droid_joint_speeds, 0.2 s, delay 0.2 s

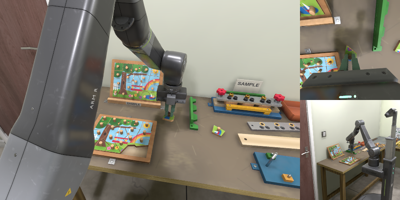R joints 14 47 82 0 51 -14, 562 -189 871, 0 0 -100, 1 -100 0, 10. Torso joints 449. Base. Camera 27 -186 1331, 79 12 -60, 16 -99 2

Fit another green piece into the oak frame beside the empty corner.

[-0.08, -0.15, 0.31, 0.00, -0.17, -0.63, 1.00, 0.000, 0.000, 0.000, 0.00]
